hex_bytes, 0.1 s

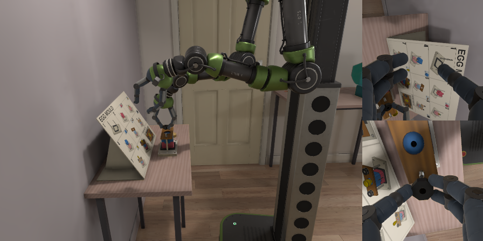R -88 411 1055, 2 100 -1, 99 -2 -16, 20, tips 0 -20 145, 12 16 147, -12 17 146. L -138 238 821, -55 83 5, -82 -55 16, 39, tips 0 29 146, 12 -27 147, -12 -27 147. Camera 1362, -1 35 94, 100 4 0

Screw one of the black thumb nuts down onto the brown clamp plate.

8078028448037F47BAF5A800800800800800800800800800800800800800800800B09800800800800800800800800800
